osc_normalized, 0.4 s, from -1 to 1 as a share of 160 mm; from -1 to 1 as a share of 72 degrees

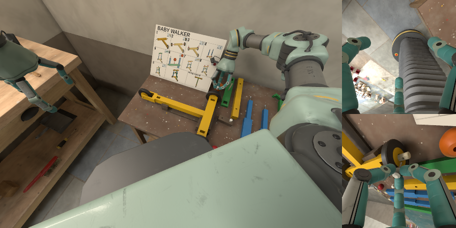R 462 -458 107, -31 30 -90, -29 -93 -21, 11, tips 0 -15 146, 9 5 144, -13 8 146. L 455 219 349, 0 0 -100, 60 -80 0, 104, tips 0 61 147, 52 -30 147, -52 -30 147. Base. Camera 90 -26 648, 48 -19 -86, -37 -93 0

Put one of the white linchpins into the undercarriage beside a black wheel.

[0.001, 0.004, -0.007, 0.000, 0.000, 0.000, 1.00, 0.000, 0.000, 0.000, 0.000, 0.000, 0.000, 0.000, 0.000, 0.000, 0.000, -0.002, 0.000, 0.000, 0.000, 0.000, -0.48, 0.000, 0.000, 0.000, 0.000, 0.000, 0.000, 0.000, 0.000, 0.000, 0.000, 0.000, 0.000]
